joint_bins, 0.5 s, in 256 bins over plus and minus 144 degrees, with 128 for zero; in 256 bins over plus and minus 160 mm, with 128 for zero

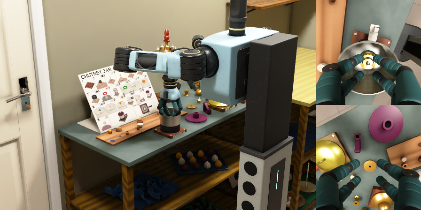R joints 48 58 -53 107 -110 96 153, 453 -279 130, 0 0 -100, 38 92 0, 30, tips 18 -23 131, 19 23 131, -19 23 131, -19 -23 131. L joints 88 17 -109 104 -97 71 -78, 380 4 84, 1 0 -100, -97 -24 0, 16, tips 18 16 131, 19 -16 131, -19 -16 131, -19 16 131. Torso joints 736. Base. Camera -919 1446 887, 64 -67 -36, -73 -69 -1

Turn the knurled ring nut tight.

128 128 128 128 128 128 128 67 128 128 128 128 128 128 128 128 128 128 128 128 126 128 129 128 126 130 185 37 128 128 128 128 128 128 128 128 128 128 128 128 128 128 128 128
